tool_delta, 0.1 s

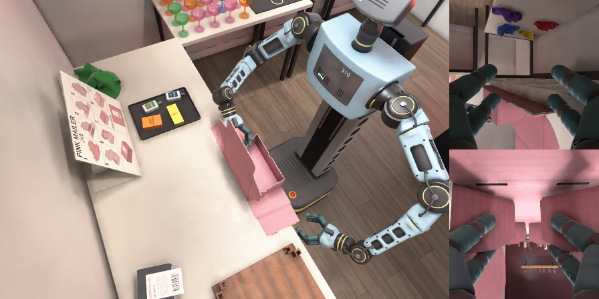R 86 1009 588, 34 57 -74, 91 0 42, 56, tips 19 -37 131, 19 35 131, -19 37 131, -19 -42 131. L 337 1100 283, -70 47 54, -61 0 -79, 55, tips 19 36 131, 19 -36 131, -19 -36 131, -19 36 131. Base. Camera 1886, 2 87 49, 100 -2 0

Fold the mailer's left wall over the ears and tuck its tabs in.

R501499502500500500517t499491500i500509500m500508500r500497500 L492486524500500500501t500500500i500500500m500499500r500500500 B500500500
